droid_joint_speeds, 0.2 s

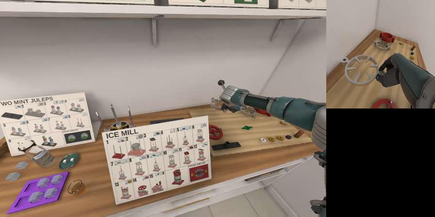R joints 106 44 -124 71 62 -62 123, 728 -375 132, 40 10 -91, 26 -96 1, 0, tips 16 37 124, 17 58 125, 6 45 63, -10 43 56, -22 41 51. Torso joints 635. Base. Head 3 37. Camera 142 -1 570, 79 4 -61, 5 -100 0

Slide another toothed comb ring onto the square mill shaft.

[0.34, 0.32, 0.18, 0.83, -0.12, -0.24, -0.18, 1.00, 0.000, 0.000, 0.000, 0.000, 0.000, 0.000, 0.000, 0.000, 0.000, 0.000, 0.000, 0.000, 0.000, 0.000, 0.000, -0.006, 0.000, 0.000, 0.00, 0.00, 0.00]
